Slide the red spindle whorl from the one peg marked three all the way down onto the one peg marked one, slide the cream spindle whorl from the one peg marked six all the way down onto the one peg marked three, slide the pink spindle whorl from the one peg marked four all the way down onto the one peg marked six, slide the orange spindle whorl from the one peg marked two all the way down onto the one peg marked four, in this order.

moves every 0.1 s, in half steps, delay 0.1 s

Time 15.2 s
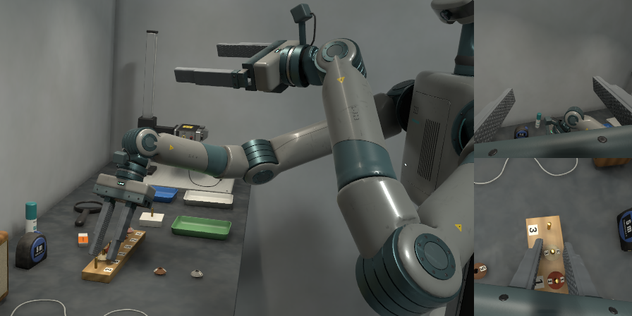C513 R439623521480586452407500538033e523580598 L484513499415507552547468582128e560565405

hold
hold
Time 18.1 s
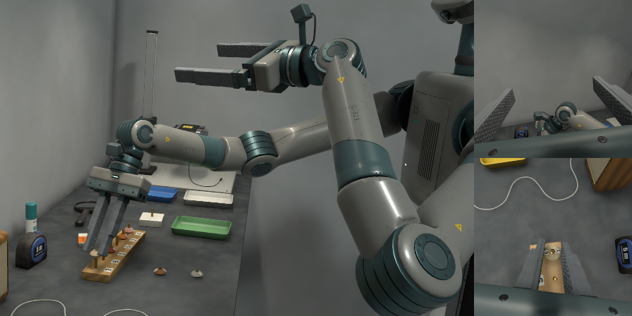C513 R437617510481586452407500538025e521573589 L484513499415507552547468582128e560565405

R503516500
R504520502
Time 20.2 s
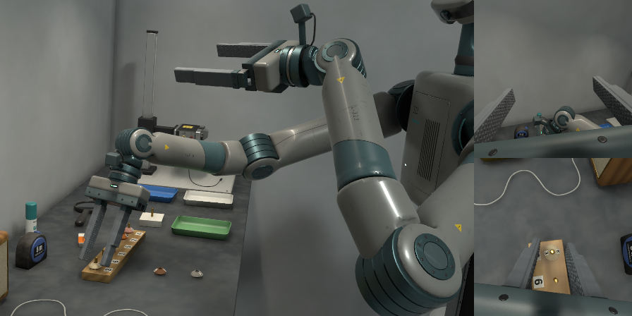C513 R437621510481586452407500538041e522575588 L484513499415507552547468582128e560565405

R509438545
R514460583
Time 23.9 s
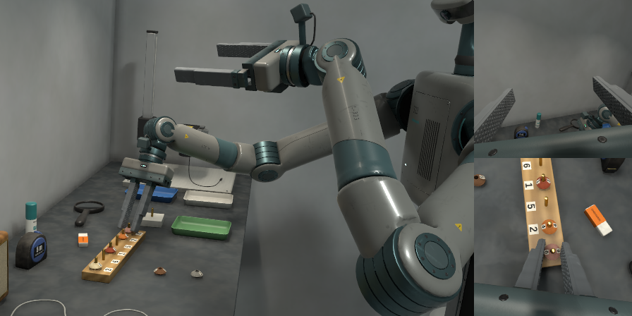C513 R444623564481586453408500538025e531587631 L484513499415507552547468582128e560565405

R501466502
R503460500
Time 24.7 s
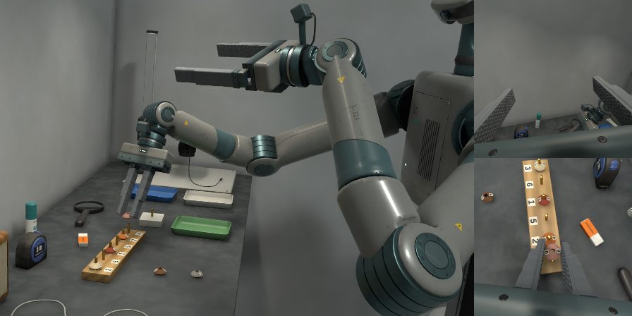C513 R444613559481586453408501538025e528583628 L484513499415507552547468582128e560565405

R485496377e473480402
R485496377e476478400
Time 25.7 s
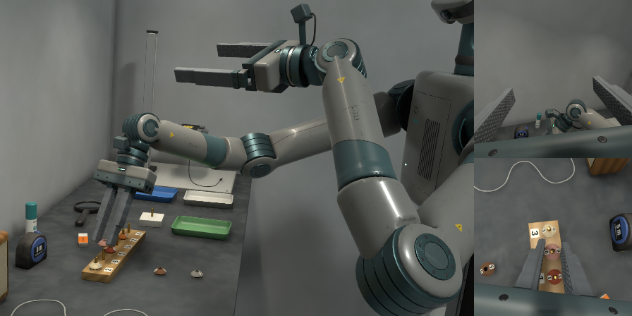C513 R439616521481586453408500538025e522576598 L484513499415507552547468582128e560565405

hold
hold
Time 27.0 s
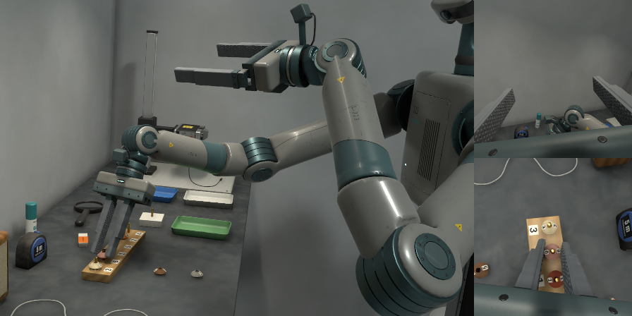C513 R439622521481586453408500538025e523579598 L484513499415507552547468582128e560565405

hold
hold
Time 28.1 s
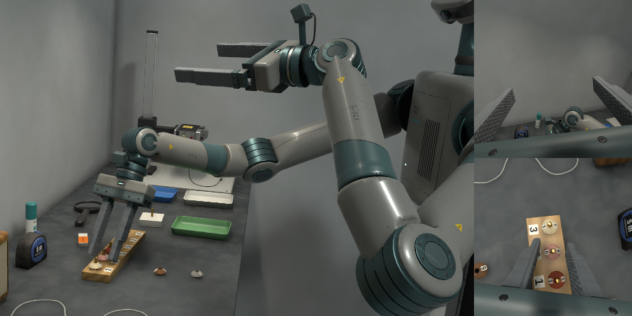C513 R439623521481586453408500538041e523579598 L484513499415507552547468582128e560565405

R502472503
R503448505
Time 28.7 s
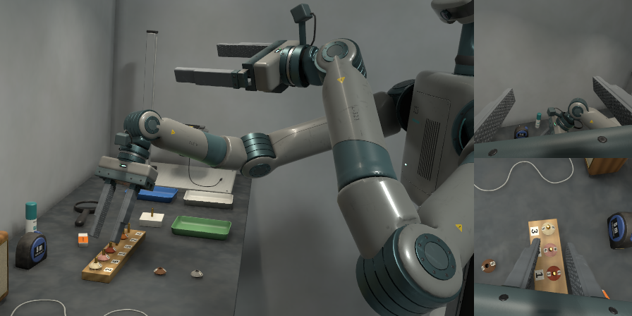C513 R439613525481586453408500538041e521576600 L484513498415507552547468582128e560565405

R518502624498500501500
R518510614
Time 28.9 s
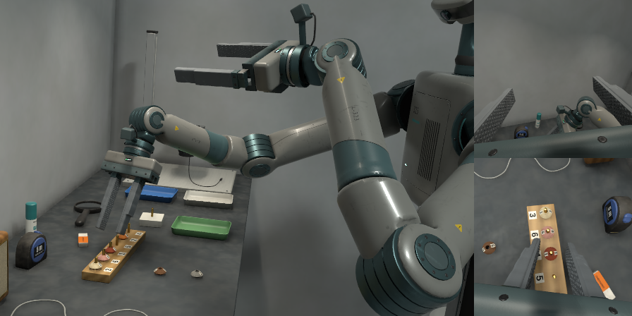C513 R440612535480586453408500538041e522578608 L484513499415507552547468582128e560565405

R517512598
R511506572
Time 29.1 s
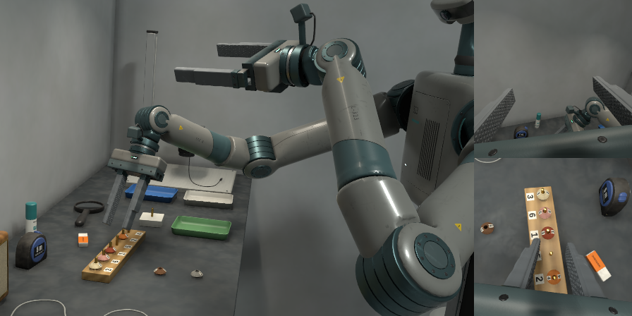C513 R442614545480586453408499538041e525581616 L484513499415507552547468582128e560565405

R508504550
R505502528
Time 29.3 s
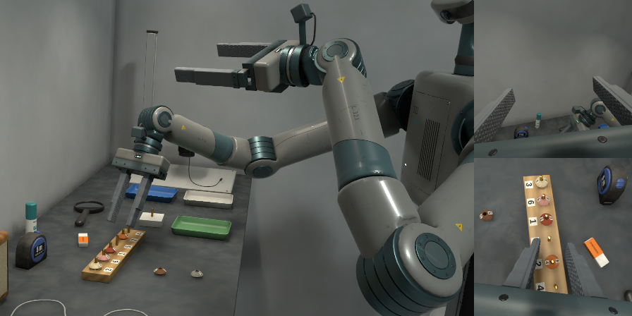C513 R442614550480586453408500538041e526582622 L484513499415507552547468582128e560565405

R505500514
Re500502493
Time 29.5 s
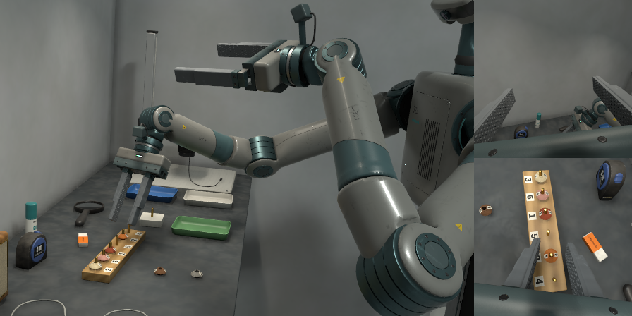C513 R443615553480586453408500538041e527583624 L484513499415507552547468582128e560565405

hold
hold
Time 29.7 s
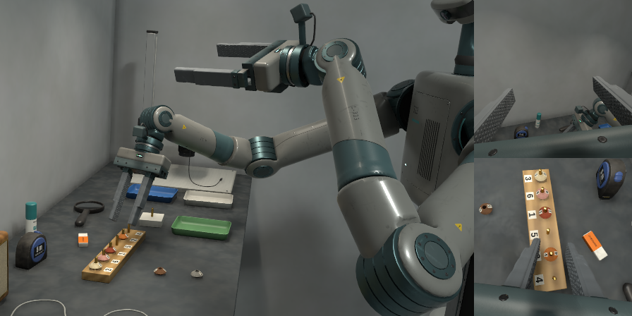C513 R443615553480586453408500538041e527583624 L484513499415507552547468582128e560565405

hold
R501510502
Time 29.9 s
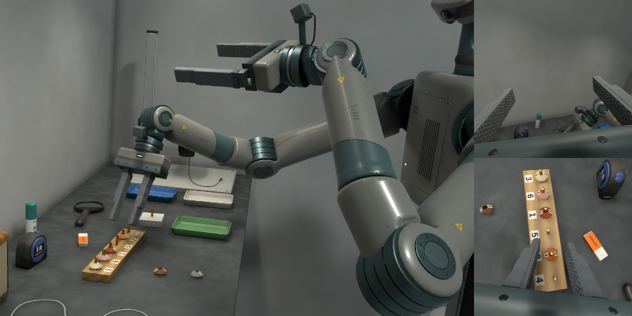C513 R443615553480586453408500538041e527583624 L484513499415507552547468582128e560565405

R501522502
R503536500
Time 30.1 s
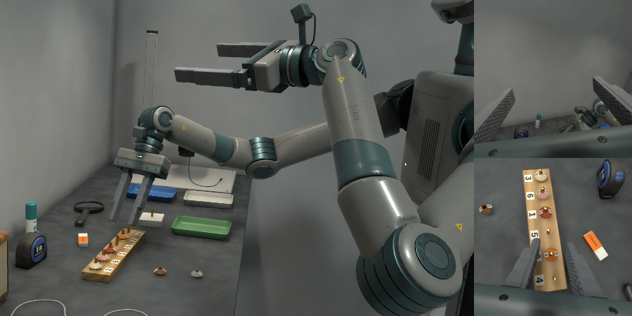C513 R443615553480586453408500538041e527583624 L484513499415507552547468582128e560565405

R503540500500498500491
R503536500
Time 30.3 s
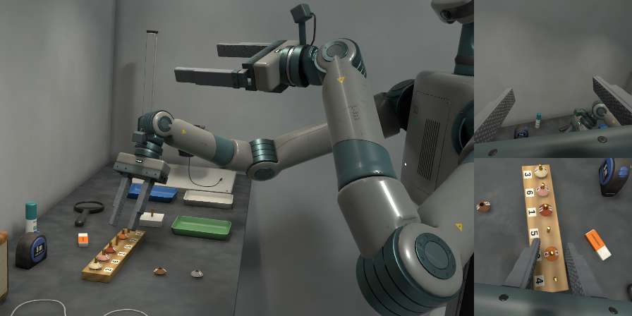C513 R443619553481586453408500538041e528585624 L484513499415507552547468582128e560565405

R503524500
R503514500
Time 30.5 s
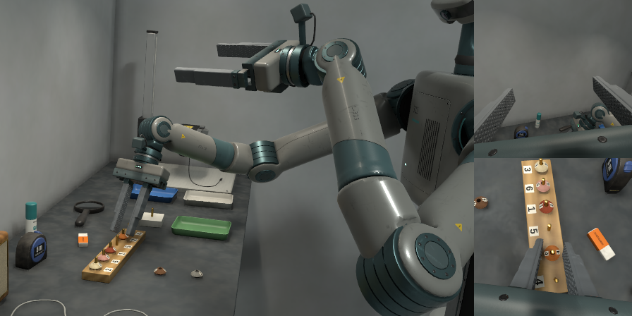C513 R443622553481586453407500538032e528586623 L484513499415507552547468582128e560565405

hold
hold
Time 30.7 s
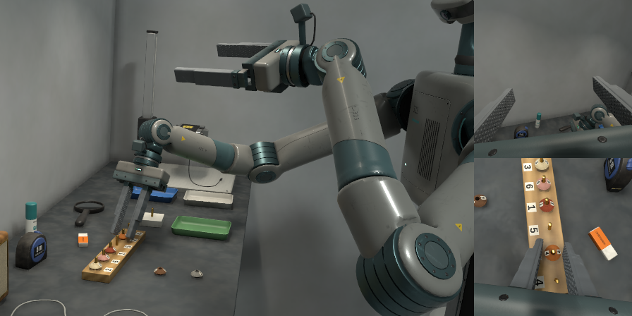C513 R443623553481586453407500537032e529586623 L484513499415507552547468582128e560565405

R501498502500500500495
hold
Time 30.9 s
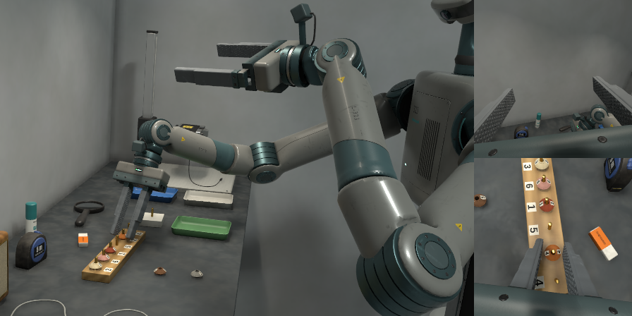C513 R443623553481586453407500537032e529587623 L484513499415507552547468582128e560565405

R501498502500500500495
R504498502
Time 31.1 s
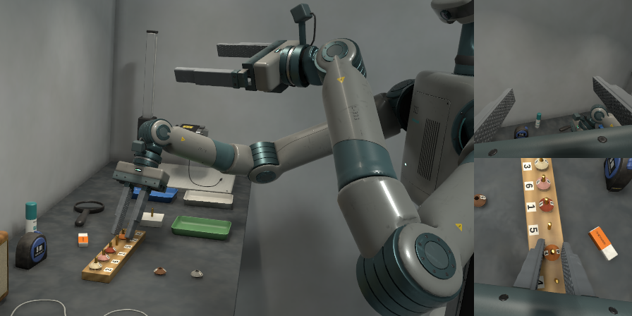C513 R443623553481586453407500537025e529586623 L484513499415507552547468582128e560565405

hold
hold
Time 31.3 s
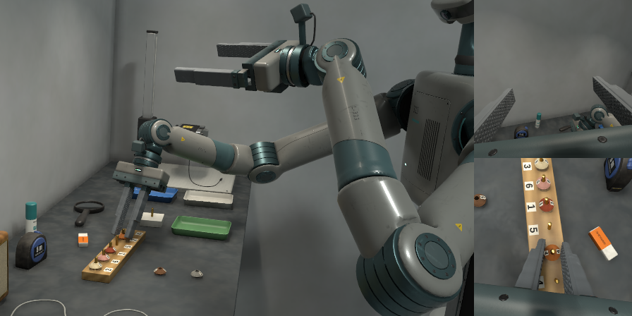C513 R443623553481586453407500537025e529586623 L484513499415507552547468582128e560565405

hold
R501490502
R501482502
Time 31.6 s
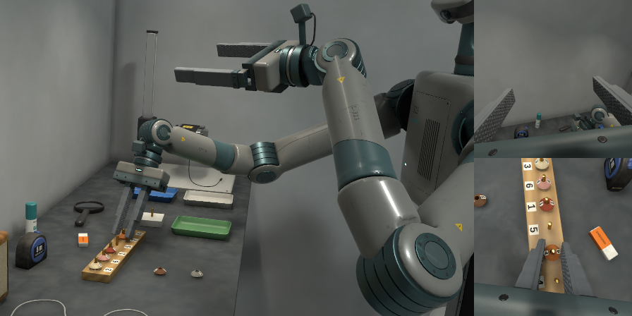C513 R443623553481586453407500537025e529587623 L484513499415507552547468582128e560565405

R501472502
R503466500
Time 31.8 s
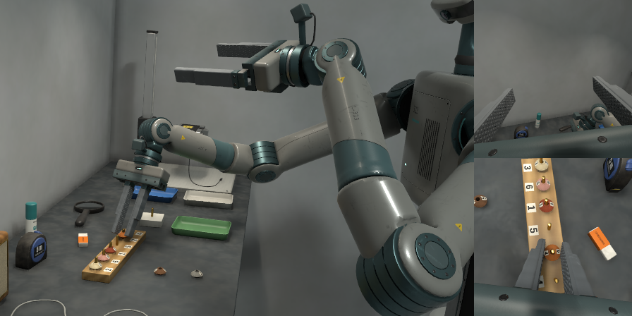C513 R443622553481586453407500537025e529586623 L484513499415507552547468582128e560565405

R503460500
R502456503
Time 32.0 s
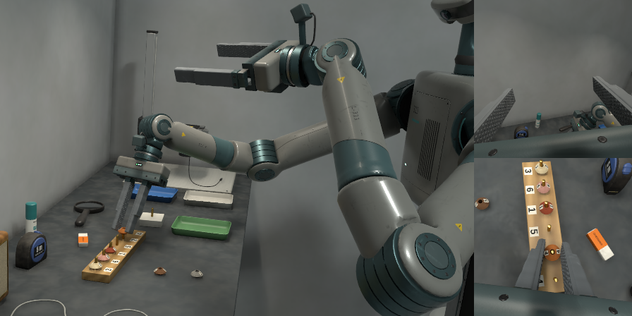C513 R443619553481586453407500537025e528585624 L484513499415507552547468582128e560565405

R503460515
R506468530
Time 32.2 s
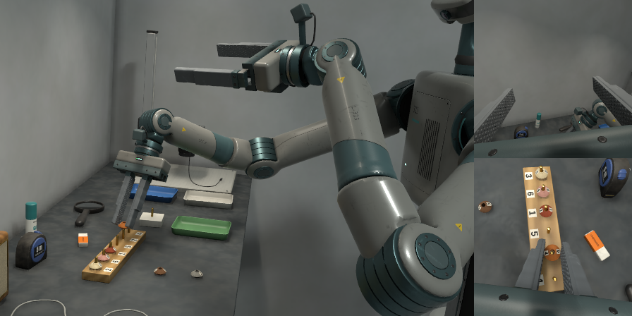C513 R443616553481586453407500538025e527583624 L484513499415507552547468582128e560565405

R510484549e508502526
R511498561
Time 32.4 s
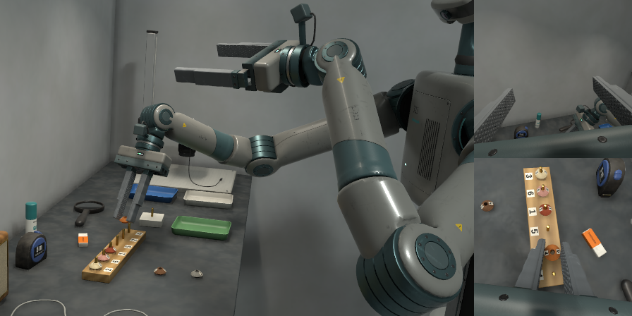C513 R443613556481586453407500538025e527582626 L484513499415507552547468582128e560565405

R509512552
R506520533
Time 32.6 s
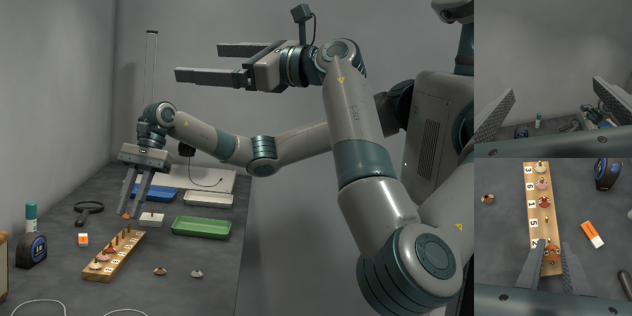C513 R444614561481586453407500538025e528583629 L484513499415507552547468582128e560565405

R504514512
R502508503
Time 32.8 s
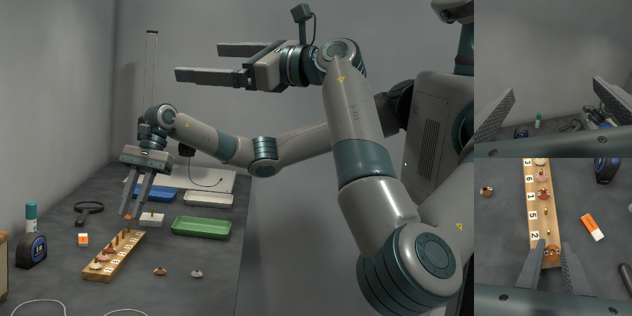C513 R444615563481586453407500537025e530584631 L484513499415507552547468582128e560565405

hold
hold
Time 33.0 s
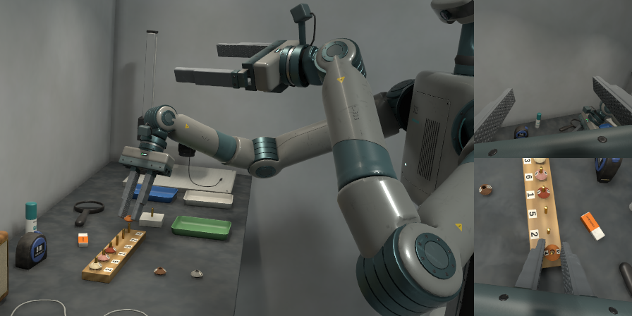C513 R444616563481586453407500537025e530584631 L484513499415507552547468582128e560565405

hold
R501500502
R501504502
R501508502
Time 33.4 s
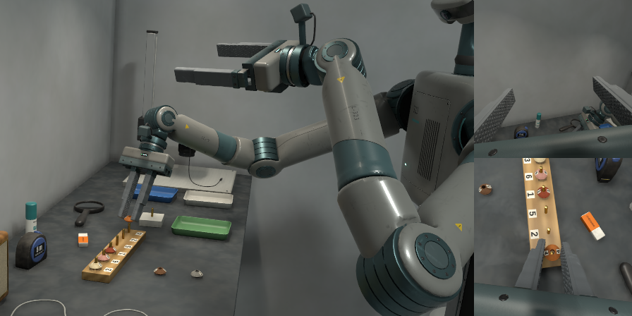C513 R444616563481586453407500537025e530585631 L484513499415507552547468582128e560565405

R503510500
R503514500
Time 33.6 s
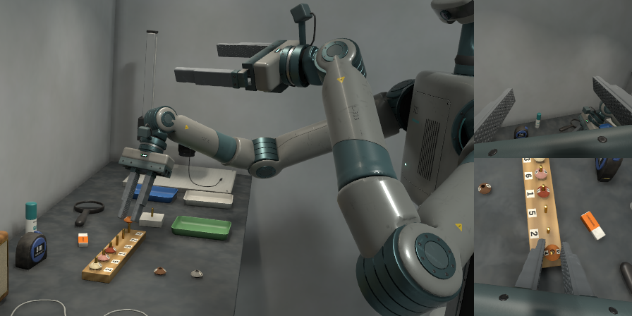C513 R444617563481586453407500537025e530585631 L484513499415507552547468582128e560565405

R503518500
R501520502
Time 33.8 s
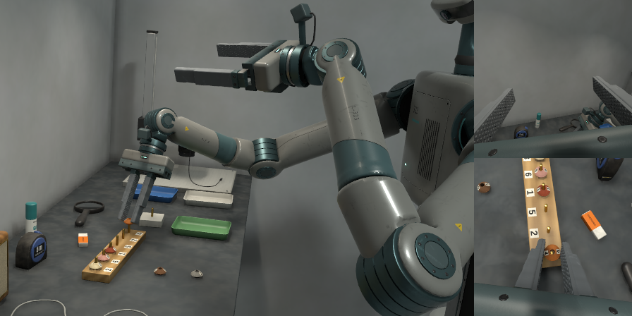C513 R444618563481586453407500537025e530585631 L484513499415507552547468582128e560565405

R501522502
R501520502
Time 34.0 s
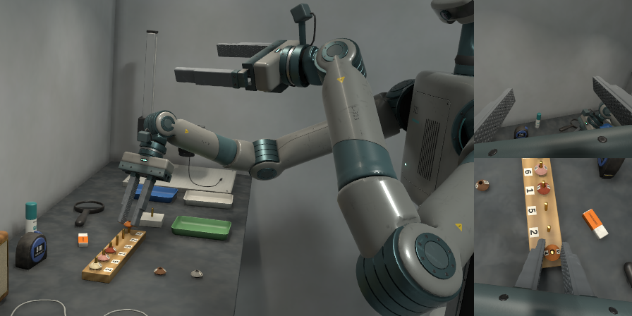C513 R444620563481586453407500537025e531586631 L484513499415507552547468582128e560565405

R503516500
hold
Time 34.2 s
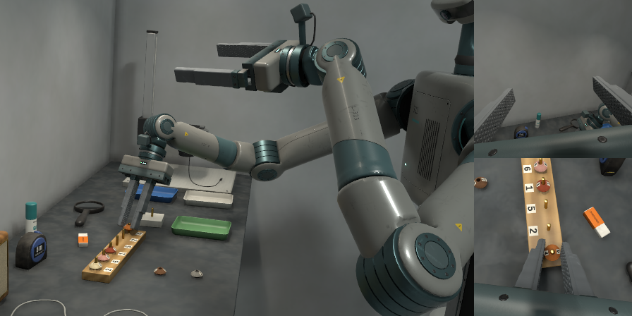C513 R444622563481586453407500537025e531587631 L484513499415507552547468582128e560565405

hold
hold
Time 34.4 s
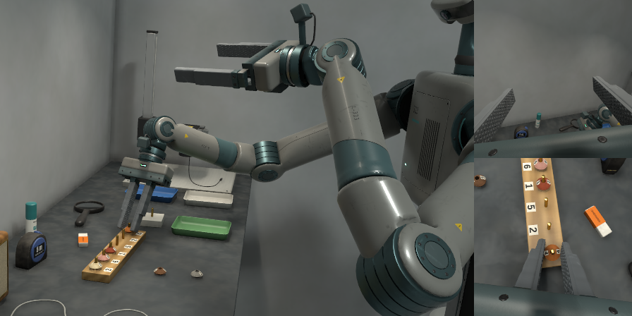C513 R444623563481586453407500537025e531587631 L484513499415507552547468582128e560565405

hold
R501498502500500500516
hold
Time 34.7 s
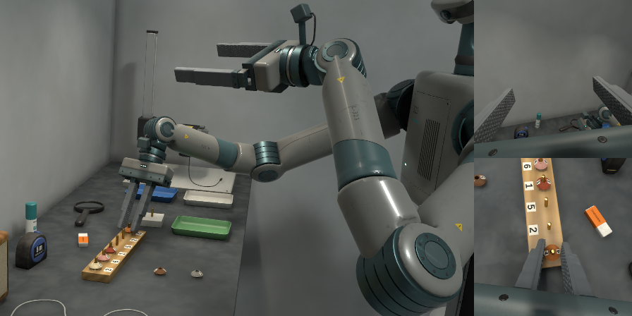C513 R444623563481586453407500537025e531587631 L484513499415507552547468582128e560565405

hold
R503498500
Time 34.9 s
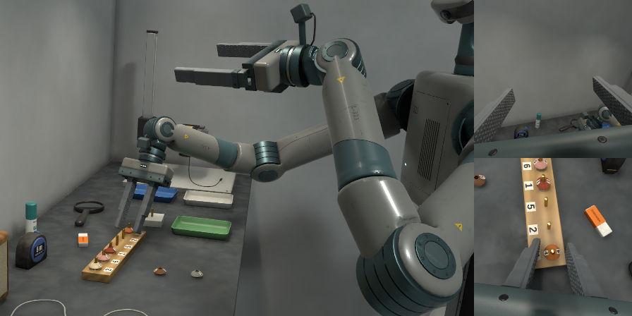C513 R444623563481586453407500537041e531587631 L484513499415507552547468582128e560565405

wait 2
R503486500
R501472502498500501538
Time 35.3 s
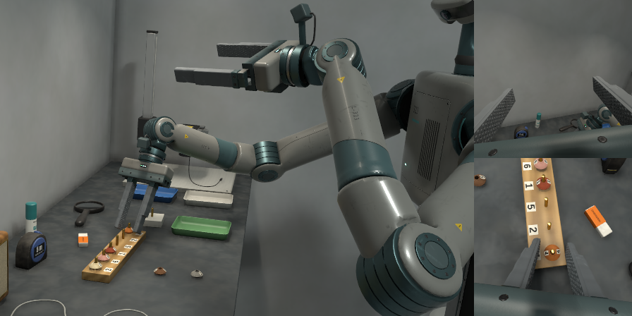C513 R444623563481586453407500537041e531587631 L484513499415507552547468582128e560565405

R501446502
R504424502
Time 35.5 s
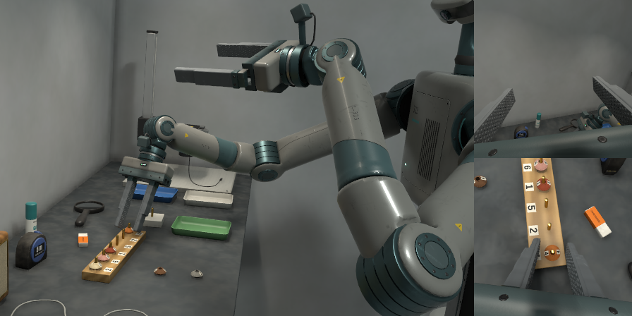C513 R444622563481586453407500537043e531587631 L484513499415507552547468582128e560565405

R519402503500500500500e485468506
R536392506e489470515
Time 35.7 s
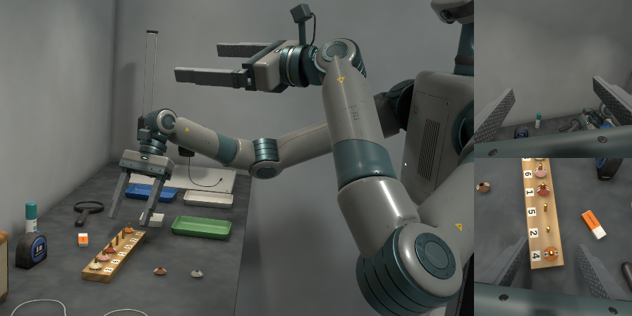C513 R444616564480586452407500537079e530585632 L484513499415507552547468582128e560565405

R560394512e499480527
R577402517e506486537
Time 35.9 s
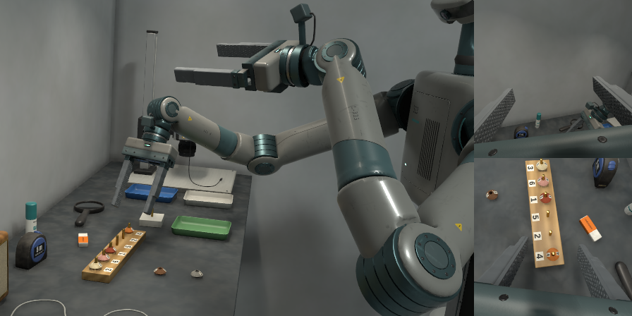C513 R446608564480586452407500538079e529582633 L484513499415507552547468582128e560565405

R583418518e512492538
R576432515
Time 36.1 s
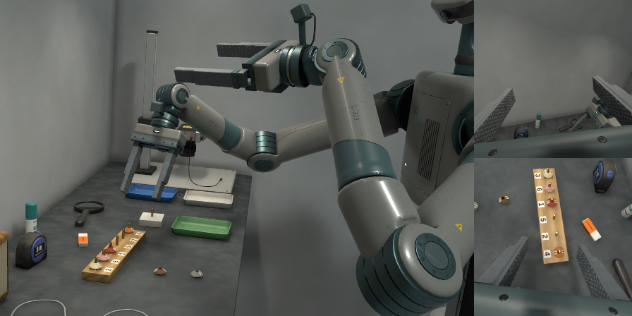C513 R452599565480586453407499538079e530581636 L484513499415507552547468582128e560565405

R558452510
R542468507e503488522
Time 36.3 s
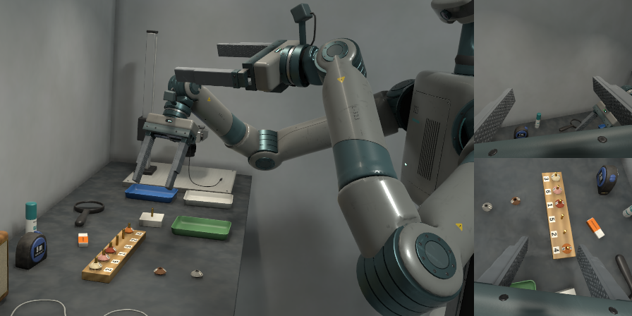C513 R459593567480586453407499538079e531580640 L484513499415507552547468582128e561565405

R523482506e500486517
hold
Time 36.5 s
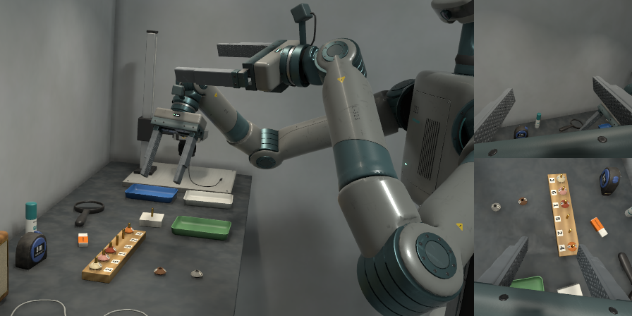C513 R463590567480586453407499538079e531580642 L484513499415507552547468582128e561565405

hold
hold
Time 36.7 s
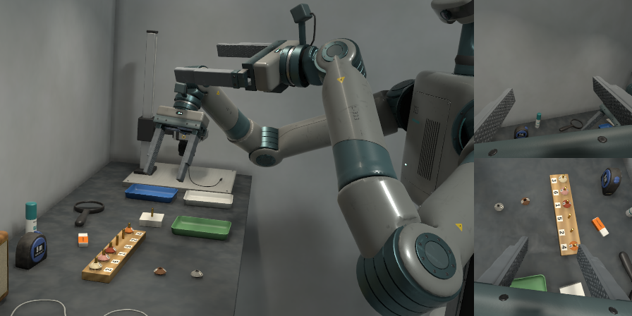C513 R464589568480586453407500538079e532579643 L484513499415507552547468582128e560565405

hold
hold
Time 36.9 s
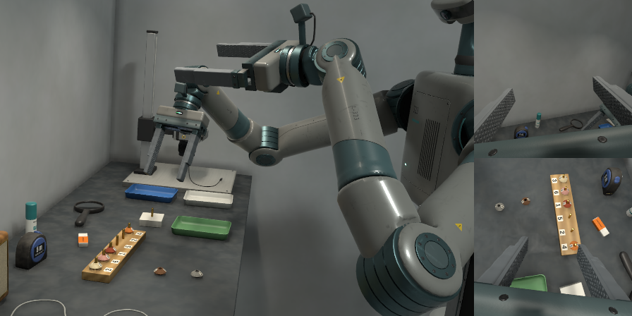C513 R464589568481586452407500538079e531579643 L484513499415507552547468582128e560565405

hold
hold
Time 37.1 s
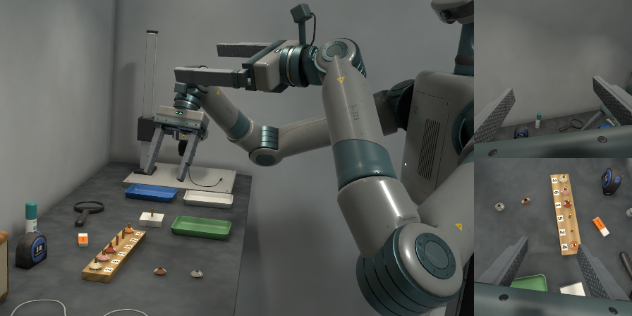C513 R464589568481586452407500537079e531579643 L484513499415507552547468582128e560565405

R503498500
hold
